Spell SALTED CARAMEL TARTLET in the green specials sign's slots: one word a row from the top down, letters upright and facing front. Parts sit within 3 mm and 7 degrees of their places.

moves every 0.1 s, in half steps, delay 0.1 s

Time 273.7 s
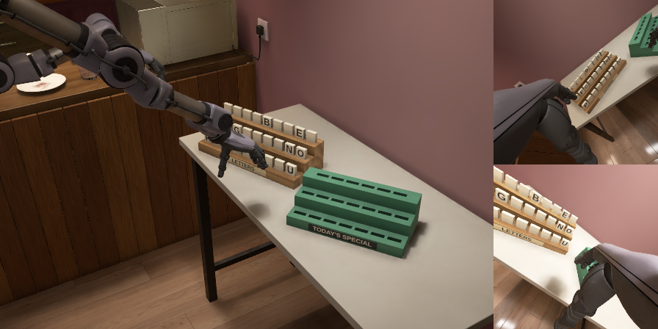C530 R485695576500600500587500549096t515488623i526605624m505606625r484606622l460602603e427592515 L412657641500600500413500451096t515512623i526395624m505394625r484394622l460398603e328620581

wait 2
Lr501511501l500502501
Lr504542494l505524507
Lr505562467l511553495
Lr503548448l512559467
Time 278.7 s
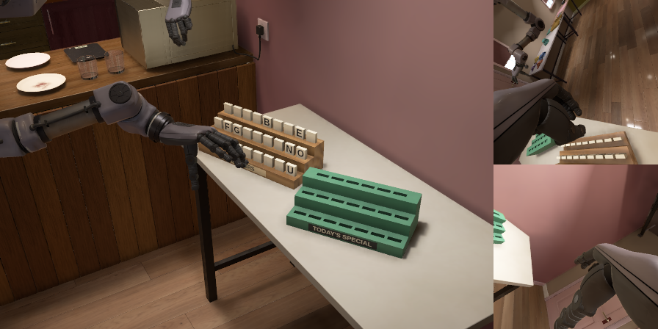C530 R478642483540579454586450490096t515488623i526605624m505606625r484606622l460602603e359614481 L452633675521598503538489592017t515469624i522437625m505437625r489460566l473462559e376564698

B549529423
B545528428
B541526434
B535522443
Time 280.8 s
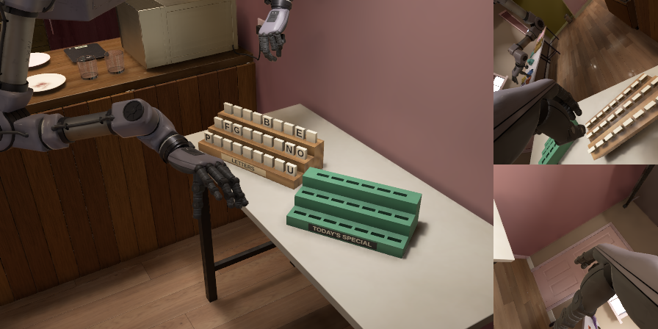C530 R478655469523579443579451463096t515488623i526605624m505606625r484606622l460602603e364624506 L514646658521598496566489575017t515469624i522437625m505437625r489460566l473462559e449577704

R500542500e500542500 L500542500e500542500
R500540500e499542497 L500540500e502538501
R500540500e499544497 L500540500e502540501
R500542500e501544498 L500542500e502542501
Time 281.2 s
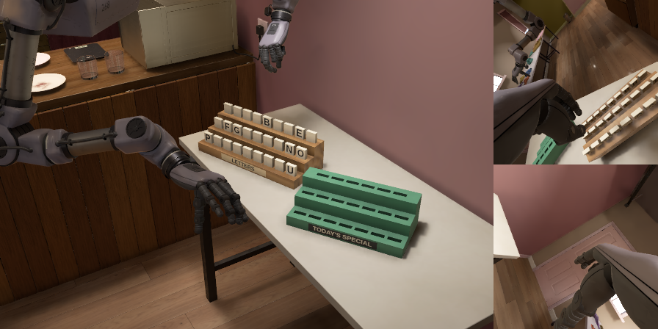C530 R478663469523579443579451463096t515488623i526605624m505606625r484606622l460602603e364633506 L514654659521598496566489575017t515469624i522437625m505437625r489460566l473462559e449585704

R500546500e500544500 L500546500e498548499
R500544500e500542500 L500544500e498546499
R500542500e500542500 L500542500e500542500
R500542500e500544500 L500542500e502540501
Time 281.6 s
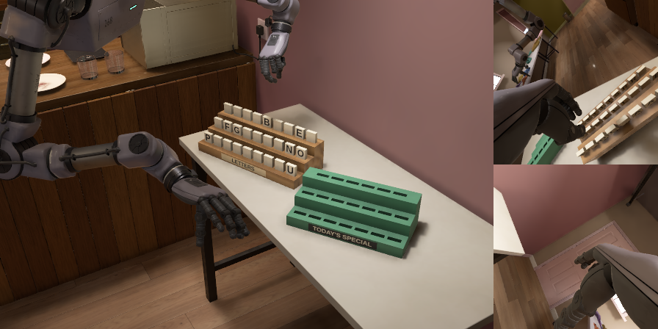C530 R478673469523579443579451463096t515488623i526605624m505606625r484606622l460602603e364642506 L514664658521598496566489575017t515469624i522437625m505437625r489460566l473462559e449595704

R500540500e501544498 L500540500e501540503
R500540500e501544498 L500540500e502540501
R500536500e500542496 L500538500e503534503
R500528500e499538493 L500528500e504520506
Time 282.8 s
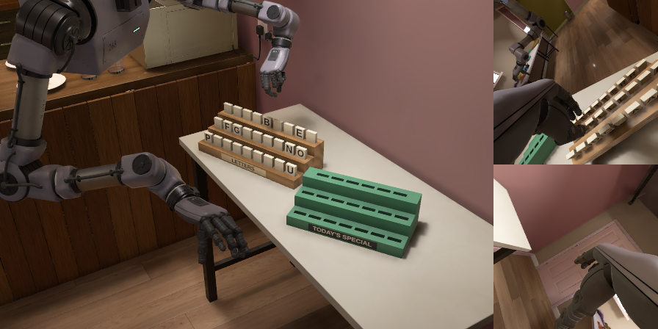C530 R478682469523579443579451463096t515488623i526605624m505606625r484606622l460602603e364654505 L513673657519598497562490578017t515469624i522437625m505437625r489460566l473462559e450606704

L496500448506454518500
L492500431507436520500
L489500424507424518500
L482502425510412513500
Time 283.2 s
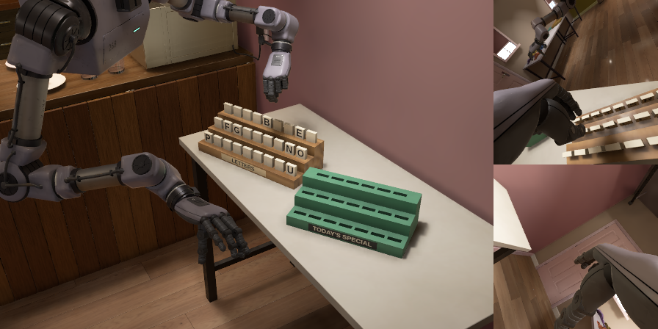C530 R478682469523579443579451463096t515488623i526605624m505606625r484606622l460602603e364654505 L512673644505600507526492596017t515469624i522437625m505437625r489460566l473462559e447615700

L480502430510410507500
L477502438510408502500
L476502449510410498500
L473502460509412493500
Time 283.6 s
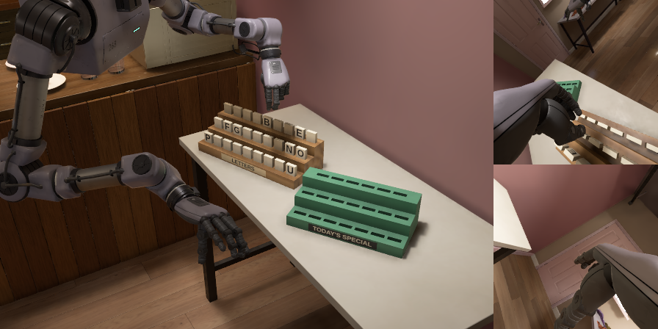C530 R478682469523579443579451463096t515488623i526605624m505606625r484606622l460602603e364654505 L507674632495599514464485592017t515469624i522437625m505437625r489460566l473462559e436628694

L474500474509418489500
L473500486510420487500
L469502496510418487500
L464506502508416486500
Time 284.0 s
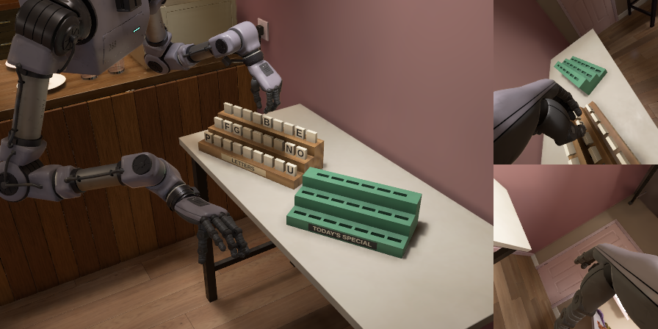C530 R478682469523579443579451463096t515488623i526605624m505606625r484606622l460602603e364654505 L502673628495599516418486555017t515469624i522437625m505437625r489460566l473462559e416652664

L459514515509414484500
L456530527512410483500
L454554537512408481500
L456572547510414481500
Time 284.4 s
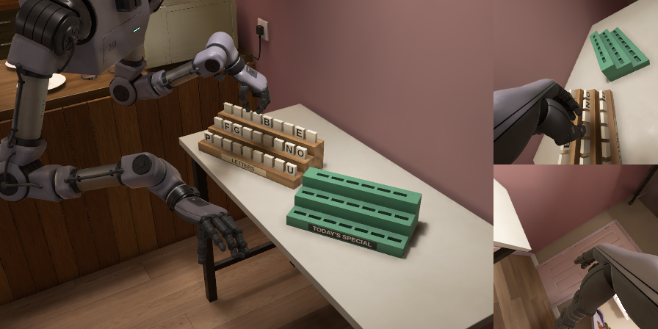C530 R478682468523579443579451463096t515488623i526605624m505606625r484606622l460602603e364654505 L493679633496598518400496495017t515469624i522437625m505437625r489460566l473462559e395655629

L458588554508420482500
L459598556506426481500
L464600554505434483500
L467594551504444486500
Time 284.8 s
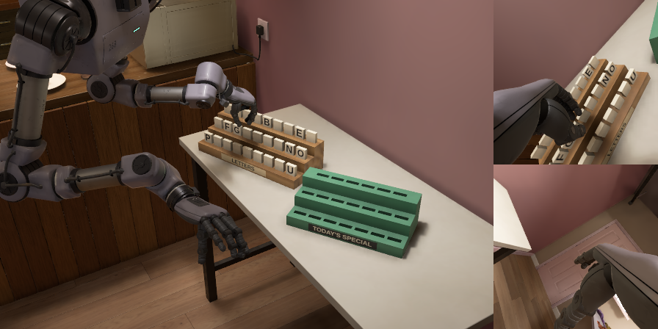C530 R478682468523579443579451463096t515488623i526605624m505606625r484606622l460602603e364654505 L485697644498598520417510445017t515469624i522437625m505437625r489460566l473462559e385650630

L475580544503454488500
L481566533502466490500
L488548523501478494500
L492530514499488497500
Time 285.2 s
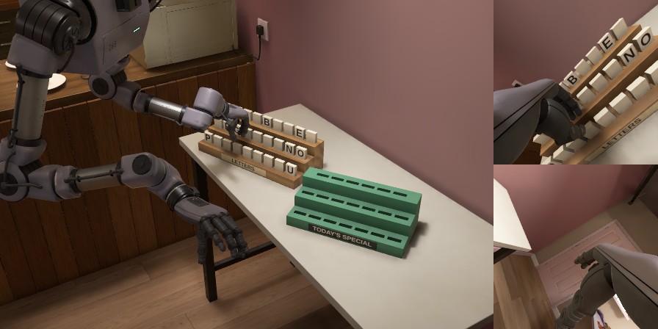C530 R478682468523579443579451463096t515488623i526605624m505606625r484606622l460602603e364654505 L481711651500598521434516426017t515469624i522437625m505437625r489460566l473462559e386650635

L496518509500494500500
L498510504
hold
hold
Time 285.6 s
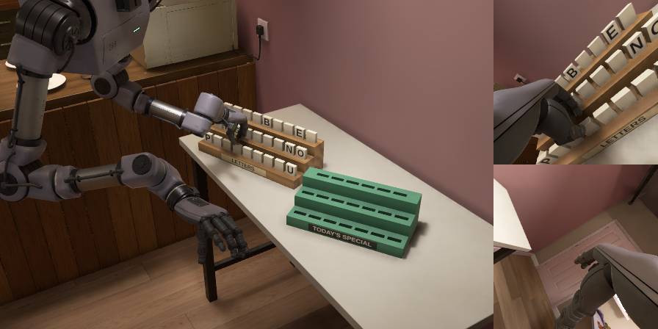C530 R478682469523579443579451463096t515488623i526605624m505606625r484606622l460602603e364654505 L481713652499598521436516424017t515469624i522437625m505437625r489460566l473462559e387651636

L500512500
L500522500
L500526500
L500524500
L500516500
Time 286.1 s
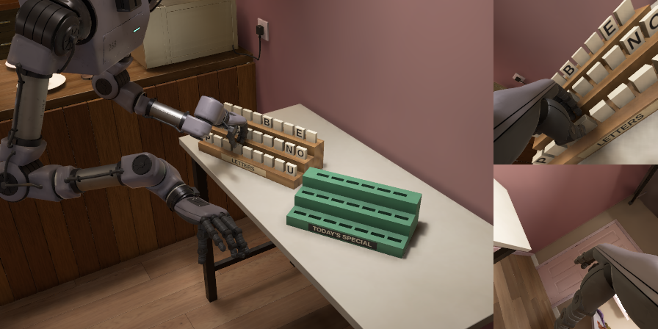C530 R478682469523579443579451463096t515488623i526605624m505606625r484606622l460602603e364654505 L481718652499598521436516425017t515469624i522437625m505437625r489460566l473462559e388651636

hold
hold
Lt500498500i500501500m500501500
Lt500495500i500505500m500504500
Lt500495500
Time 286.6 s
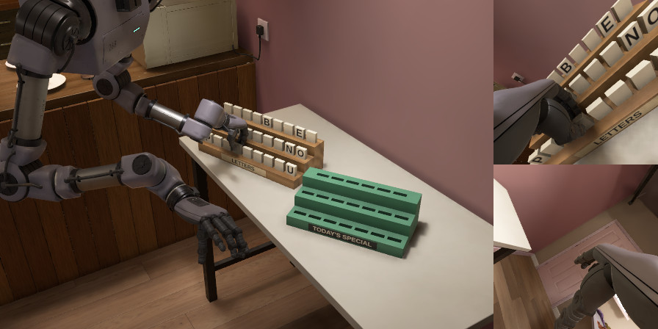C530 R478682469523579443579451463096t515488623i526605624m505606625r484606622l460602603e364654505 L481719652499598521436516424013t515467624i522439625m505439625r489460566l473462559e388651636

Lt500495500i500505500m500504500
L498500499t500499500i500501500m500501500
Lt500495498i500502499m500502499r500500499l500500499
Lt501490496i500504498m500504498r500500497l500500497
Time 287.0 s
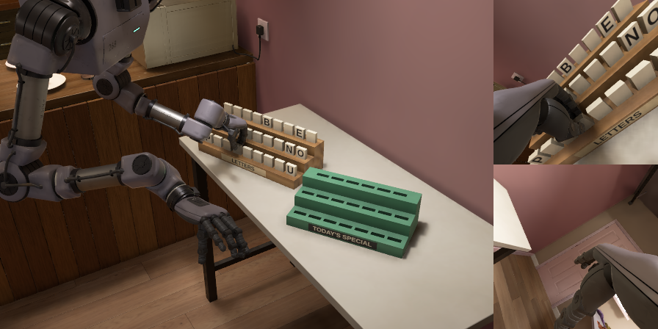C530 R478682469523579443579451463096t515488623i526605624m505606625r484606622l460602603e364654505 L481719652499598521436516424009t515466625i521441626m505441625r489460566l473462559e388651636

Li500505498
L500498500t501490497m500504498r500500497l500500498
L500488500r500500497l500500498
L500476500r500500497l500500498
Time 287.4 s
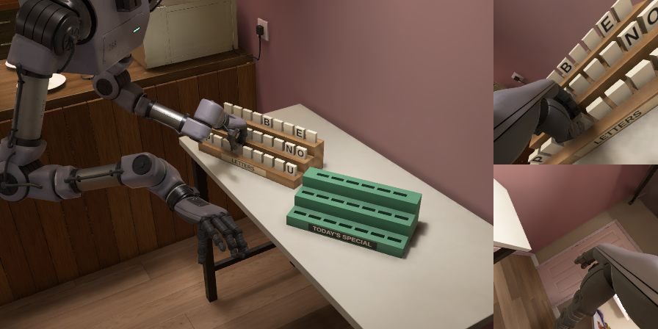C530 R478682469523579443579451463096t515488623i526605624m505606625r484606622l460602603e364654505 L481718652499598521436516425008t515464624i521442625m505442625r489460562l473462556e388651636

L503456499r500500497l500500498
L503440497500504500500
L511428489500514500500i500505498r500499497l500499498
L518426479499526502500
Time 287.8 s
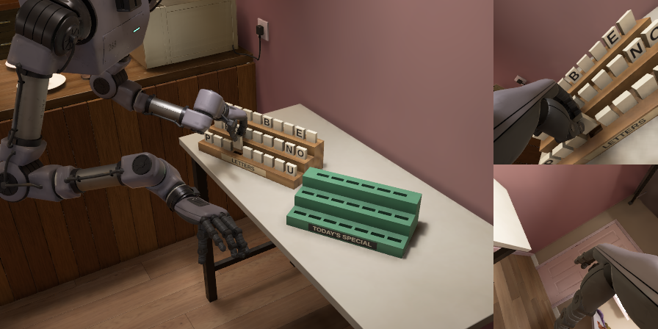C530 R478682469523579443579451463096t515488623i526605624m505606625r484606622l460602603e364654505 L481707651500598521433515427008t515464624i521442625m505442625r489460558l473462554e385650636

L530428465498544504500
L539440456498558504500r500499499l500499498
L550460443498572504500
L558478436498582504500
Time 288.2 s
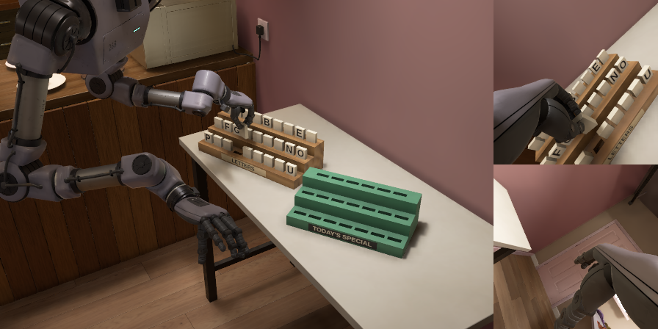C530 R478682469523579443579451463096t515488623i526605624m505606625r484606622l460602603e364654505 L489695642505598519410512458008t515464624i521442625m505442625r488458556l472461551e384650633

L563490429500590504500r500499499l500499500
L566496426503596503500
L568500422504598502500
L567500424504598500500
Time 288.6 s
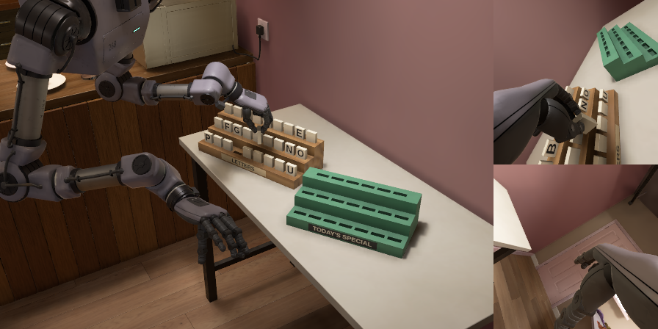C530 R478682469523579443579451463096t515488623i526605624m505606625r484606622l460602603e364654505 L503693627513598515403510521008t515464624i521442625m505442625r488457556l472460551e393654636

L568502422508600501500
L569502425511598500500
L571500421512600498500
L567500424514596497500
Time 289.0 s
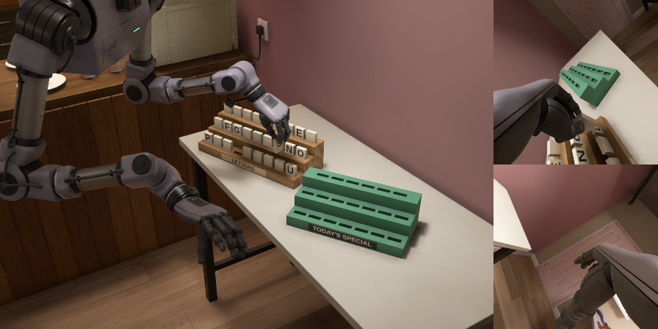C530 R478682469523579443579451463096t515488623i526605624m505606625r484606622l460602603e364654505 L517693611523597510439506579008t515464624i521442625m505442625r488457556l472460551e415659641

L568502422517598496500
L568502422519596497500
L569500425521596496500
L566500428522592494500
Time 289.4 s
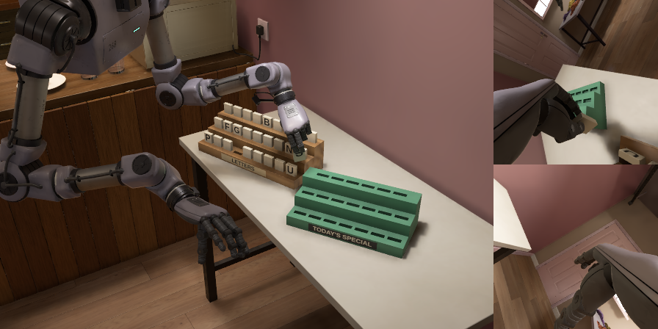C530 R478682469523579443579451463096t515488623i526605624m505606625r484606622l460602603e364654505 L531694596531595505503494600008t515464624i521442625m505442625r488457556l472460551e442659629

L555502438520580493500
L539506454518562494500
L527508468513544495500
L518508479508526497500
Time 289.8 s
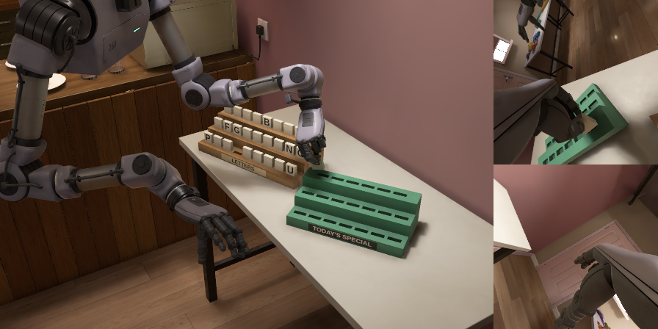C530 R478682468523579443579450463096t515488623i526605624m505606625r484606622l460602603e364654505 L540694585536593501547481586008t515464624i521442625m505442625r488457556l472460551e459653615

L509506489505512498500
L505504493
hold
hold
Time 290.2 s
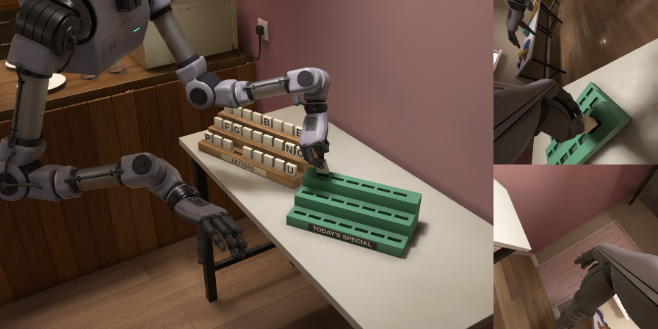C530 R478682469523579443579451463096t515488623i526605624m505606625r484606622l460602603e364654505 L542695583537593501551478583008t515464624i521442625m505442625r488457556l472460551e461651612

hold
L501508503499498497500
L501514503
L497514501499500497500
L494508498
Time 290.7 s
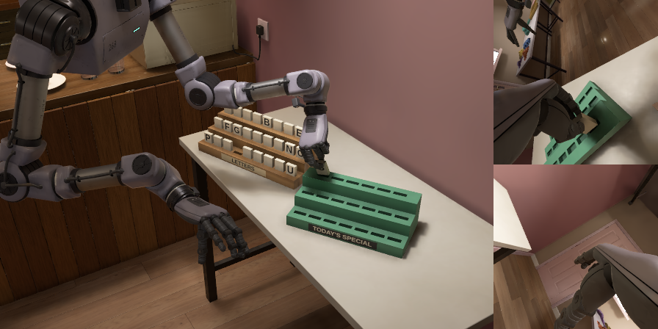C530 R478682469523579443579451463096t515488623i526605624m505606625r484606622l460602603e364654505 L542697584539592501550478584008t515464624i521442625m505442625r488457556l472460551e460652613

L494504499498500504500
L497504501496498509500
L508506506492496518500
L518510508488496528500
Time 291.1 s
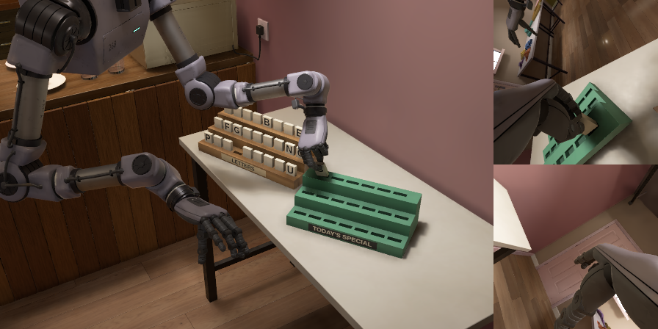C530 R478682469523579443579451463096t515488623i526605624m505606625r484606622l460602603e364654505 L541699584533594499550484585008t515464624i521442625m505441625r488457556l472460551e462651615

L523510508488496532500
L523510508491496531500
L511506505494498519500
L504502502497500507500
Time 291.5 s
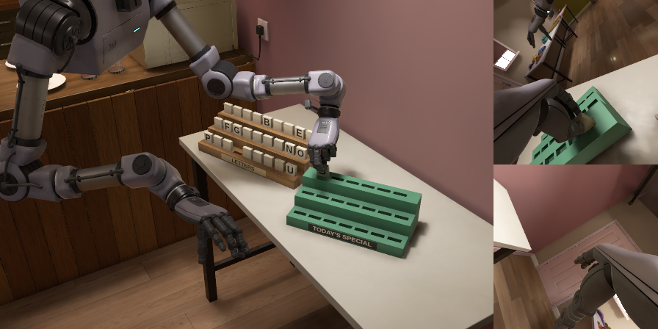C530 R478682469523579443579451463096t515488623i526605624m505606625r484606622l460602603e364654505 L545701585514599493550499587008t515464624i521442625m505441625r488457556l472460551e475644618

hold
hold
Lt501493498i500504499
L500500500t500498500i500501500m500501500
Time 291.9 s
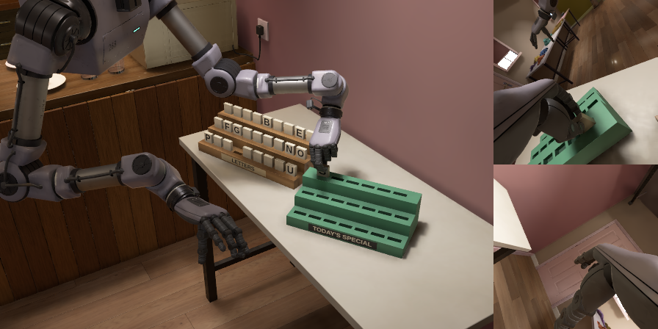C530 R478682469523579443579451463096t515488623i526605624m505606625r484606622l460602603e364654505 L544701585513599493550500586008t515464624i521442625m505441625r488457556l472460551e475644618

Lt500501500i500499500m500499500
hold
Li500499500m500499500
Lt500501500i500499500m500499500
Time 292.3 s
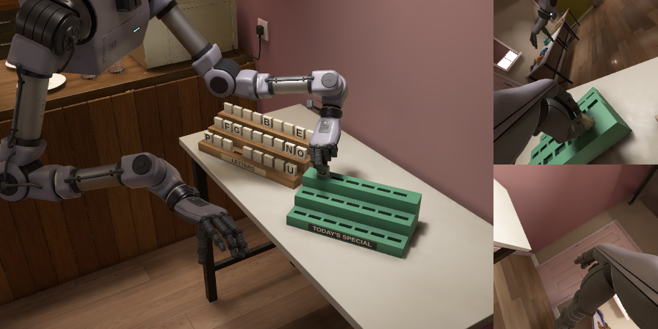C530 R478682469523579443579451463096t515488623i526605624m505606625r484606622l460602603e364654505 L544701585513599493550499586011t515466624i522440625m505440625r488457556l472460551e475644618

Li500499500m500498500
Lt500501500i500499500m500499500
L500498500t500501500r500500501l500500501
L498488504499496502500t500501500i500499500m500499500r500501505l500501504
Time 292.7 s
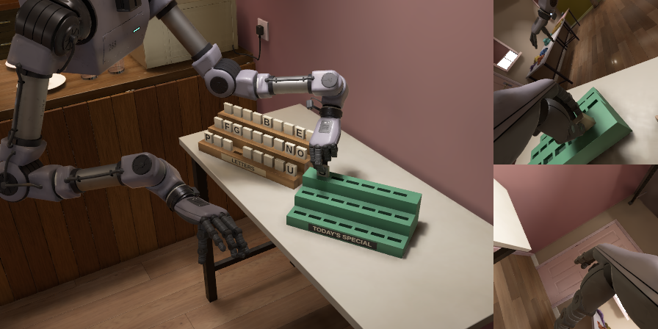C530 R478682469523579443579451463096t515488623i526605624m505606625r484606622l460602603e364654505 L544701585514599493550499586013t515467624i522439625m505439625r488457556l472460551e475644618

L493478512501490503500t500501500l501502505
L481464529500478504500t500501500i500499500r500501505l501502506
L468456549501462509500t500501500r500501505
L453458575503442512500r500501505
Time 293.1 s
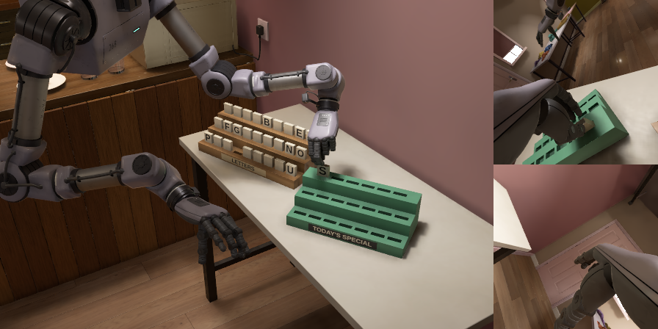C530 R478682468523579443579451463096t515488623i526605624m505606625r484606622l460602603e364654505 L541694590511599495536501593015t515468624i522438625m505438625r489459562l473462558e469649625

L443468593504430515500l500500501
L430482607507418514500
L424492616509410515500
L422500617512406512500
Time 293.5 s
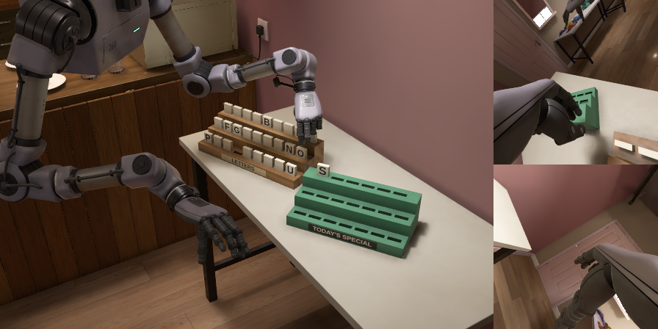C530 R478682469523579443579451463096t515488623i526605624m505606625r484606622l460602603e364654505 L528689611502600504482496598016t515468624i522438625m505438625r489459566l473462559e448654650

L426500616515408511500
L426502618517408507500
L426500616520408504500
L424502616523408503500
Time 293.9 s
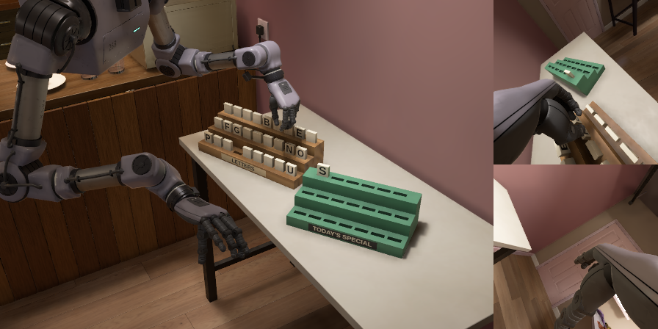C530 R478682469523579443579451463096t515488623i526605624m505606625r484606622l460602603e364654505 L512689636490599513427484566016t515469624i522438625m505438625r489459566l473462559e425645677

L425500614526410500500
L427502615527414498500
R500500500 L426502616530412496500
L425502620535410495500
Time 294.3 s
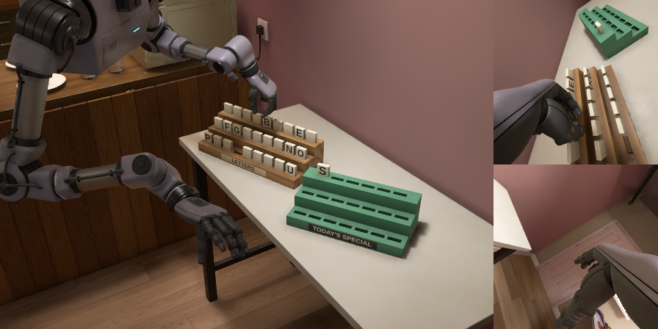C530 R478682469523579443579451463096t515488623i526605624m505606625r484606622l460602603e364654505 L497689659480596521403478508016t515469624i522438625m505438625r489459566l473462559e412630692

L425502620538410492500
L428506617541416491500
L430514614539420491500
L440524594534432491500
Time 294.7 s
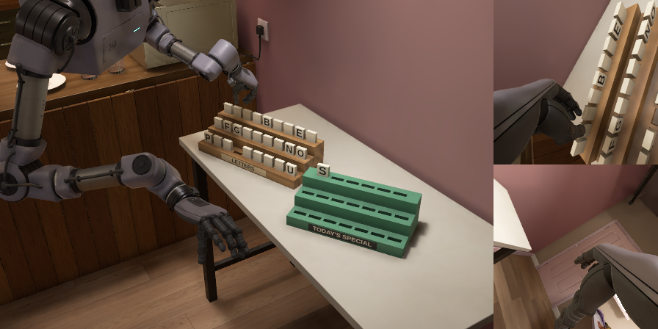C530 R478682469523579443579451463096t515488623i526605624m505606625r484606622l460602603e364654505 L482690682471591530415490448016t515469624i522438625m505438625r489459566l473462559e404625694

L452534577532442492500
L467534551524460495500
L478530532516476498500
L487520520509488499500
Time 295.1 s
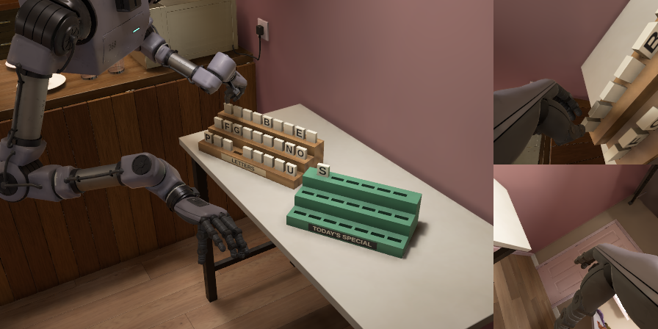C530 R478682468523579443579451463096t515488623i526605624m505606625r484606622l460602603e364654505 L474696694465587535434504425016t515469624i522438625m505438625r489459566l473462559e401632687

L491512511
hold
L498502504
hold
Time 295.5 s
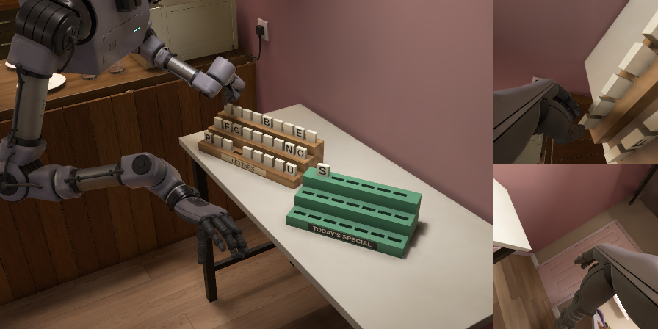C530 R478682469523579443579451463096t515488623i526605624m505606625r484606622l460602603e364654505 L473697696465586536436505423016t515469624i522438625m505438625r489459566l473462559e400632686

hold
L500512500
L500522500
L499528497
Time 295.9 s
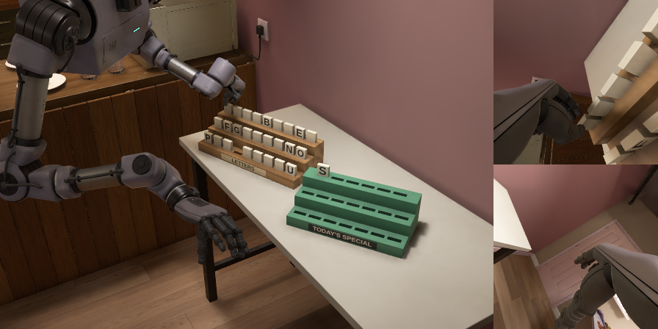C530 R478682469523579443579451463096t515488623i526605624m505606625r484606622l460602603e364654505 L473700696464586536436505423016t515469624i522438625m505438625r489459566l473462559e400634684

L501524498
L500514500
L500506500
hold
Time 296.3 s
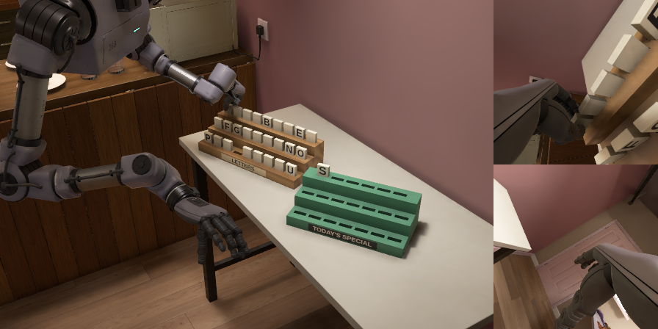C530 R478682469523579443579451463096t515488623i526605624m505606625r484606622l460602603e364654505 L473703696464586536436505423016t515469624i522438625m505438625r489459566l473462559e399636681

hold
Lt500499500i500501500m500501500
Lt500495500i500504500m500505500
hold
Lt500496500i500505500m500505500
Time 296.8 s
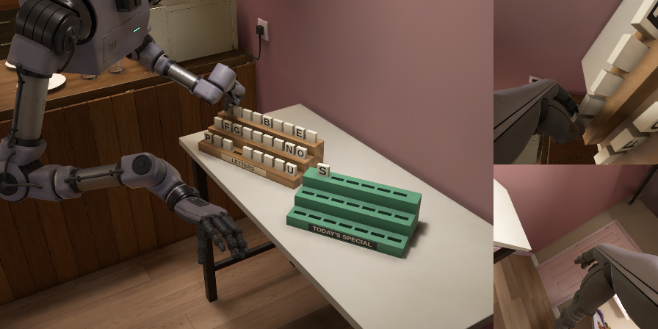C530 R478682469523579443579451463096t515488623i526605624m505606625r484606622l460602603e364654505 L473703696465586536436505423010t515466625i522441625m505441625r489459566l473462559e399636681

Lt500501500i500505500m500500499
Lt501497499i500501500m500501499
Lt501491498i500501499m500503499r500500499l500500499
Lt501487496i500503498m500505498r500500497l500500497
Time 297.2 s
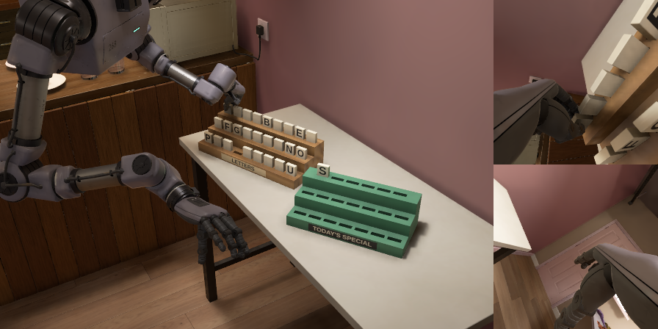C530 R478682469523579443579451463096t515488623i526605624m505606625r484606622l460602603e364654505 L473703696465586536436505423009t515465625i521442626m505441625r489459565l473462559e399636681

L500498500t501489497
L500488500i500505498m500506498r500500497l500500498
L500476500r500500497l500500498
L499458502l500500498
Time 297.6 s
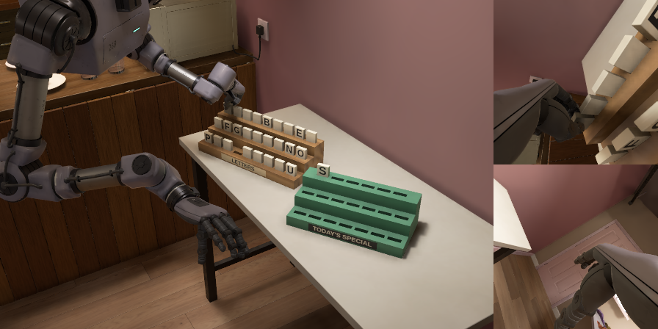C530 R478682469523579443579451463096t515488623i526605624m505606625r484606622l460602603e364654505 L473701695465586536436505423008t515464624i521442625m505442625r489459561l473462556e399635683

L502446501r500500497l500500498
L505442493496506500500
L512446481493512501500r500499497l500499498
L524458465487526501500
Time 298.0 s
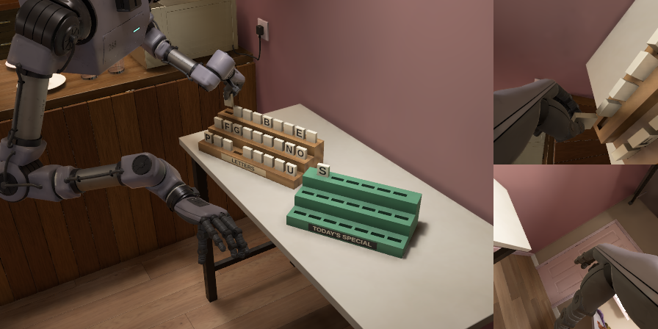C530 R478683469523579443579451463096t515488623i526605624m505606625r484606622l460602603e364654505 L474690694466587535433504426007t515465624i521442625m505442625r488459558l473462553e403624694

L537472444478540499500
L551486422472556499500r500499499l500499499
L563496403468570497500
L571500389470580494500
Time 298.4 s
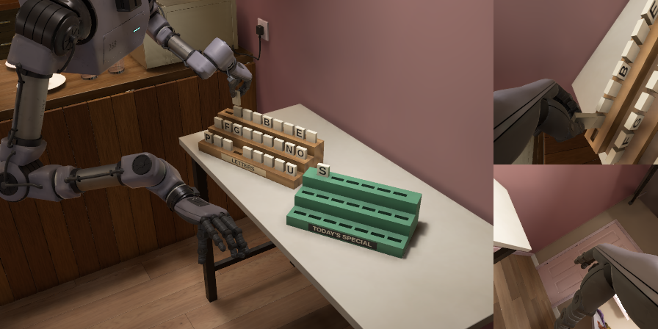C530 R478682469523579443579451463096t515488623i526605624m505606625r484606622l460602603e364654505 L484686679479593530410493456007t515465624i521442625m505442625r488458556l472461552e406619699

L573500385472586490500
L573500385477590488500
L575500386481590488500
L576500384485590485500
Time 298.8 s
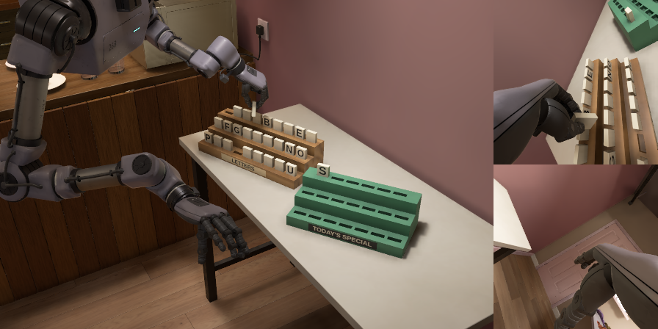C530 R478683469523579443579451463096t515488623i526605624m505606625r484606622l460602603e364654505 L500686656500598521402497518007t515465624i521442625m505442625r488458556l472461552e406628692

L576500384490590483500
L576500389495588481500
L576502389501588478500
L576502389506586476500
